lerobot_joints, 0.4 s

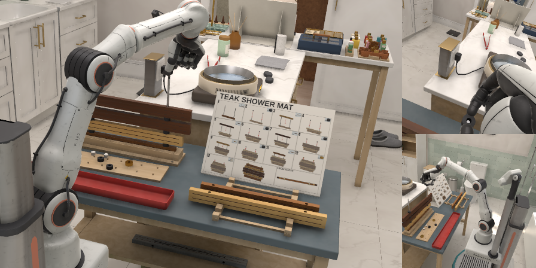R joints 21 18 65 7 82 -42, 703 -87 330, -1 34 -94, 100 1 0, 7, tips 25 46 154, 26 84 157, 9 64 89, -15 61 79, -31 59 72. Torso joints 284. Base. Camera -881 -625 856, 88 23 -41, 28 -96 7
{"j1.pos": 21.0, "j2.pos": 17.6, "j3.pos": 65.3, "j4.pos": 7.1, "j5.pos": 81.6, "j6.pos": -42.3, "grip.pos": 5, "thumb_x.pos": 24.8, "thumb_y.pos": 45.8, "thumb_z.pos": 154.3, "index_x.pos": 25.8, "index_y.pos": 84.4, "index_z.pos": 156.7, "middle_x.pos": 9.1, "middle_y.pos": 64.5, "middle_z.pos": 88.8, "ring_x.pos": -14.7, "ring_y.pos": 61.3, "ring_z.pos": 79.4, "little_x.pos": -31.0, "little_y.pos": 59.3, "little_z.pos": 72.0, "t1.pos": 284.5, "forward.pos": 0.0, "left.pos": 0.0, "turn_left.pos": 0.0}

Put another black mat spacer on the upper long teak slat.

{"j1.pos": 21.0, "j2.pos": 17.2, "j3.pos": 67.1, "j4.pos": 8.0, "j5.pos": 80.0, "j6.pos": -42.5, "grip.pos": 0, "thumb_x.pos": 25.1, "thumb_y.pos": 51.7, "thumb_z.pos": 152.3, "index_x.pos": 26.7, "index_y.pos": 78.4, "index_z.pos": 154.1, "middle_x.pos": 9.1, "middle_y.pos": 64.5, "middle_z.pos": 88.7, "ring_x.pos": -15.1, "ring_y.pos": 61.9, "ring_z.pos": 78.9, "little_x.pos": -30.3, "little_y.pos": 59.2, "little_z.pos": 72.0, "t1.pos": 284.5, "forward.pos": -0.2, "left.pos": 0.1, "turn_left.pos": 0.0}
